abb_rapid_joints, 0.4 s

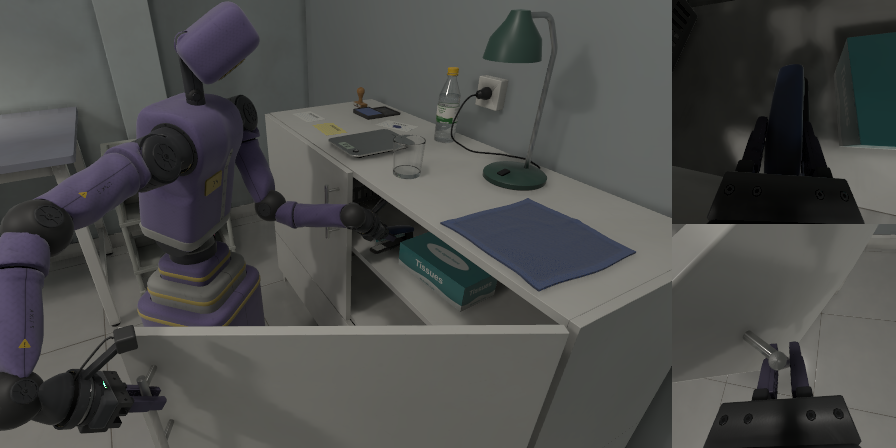R joints 36 94 -73 53 -7 82 -129, 255 -455 157, 39 65 -66, 86 -51 0, 12. L joints 30 -10 5 80 -57 -69 43, 464 255 65, 39 70 -60, 71 -64 -29, 36. Torso joints 161. Camera 629 -755 679, -26 83 -50, 95 30 0
T_ROB_R: MoveAbsJ [36.2,94.3,-72.5,52.6,-7.0,82.3,-129.4], vmax, fine, tool0;
T_ROB_R: g_MoveTo 11.8;
T_ROB_L: MoveAbsJ [30.4,-9.6,5.0,80.1,-56.8,-69.2,42.6], vmax, fine, tool0;
T_ROB_L: g_MoveTo 35.5;
Set_torso [160.7];

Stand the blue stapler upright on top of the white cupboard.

T_ROB_R: MoveAbsJ [36.3,94.0,-72.2,52.8,-7.2,82.3,-128.9], vmax, fine, tool0;
T_ROB_R: g_MoveTo 0.0;
T_ROB_L: MoveAbsJ [35.1,-14.8,-12.2,70.0,-63.9,-93.4,59.5], vmax, fine, tool0;
T_ROB_L: g_MoveTo 25.6;
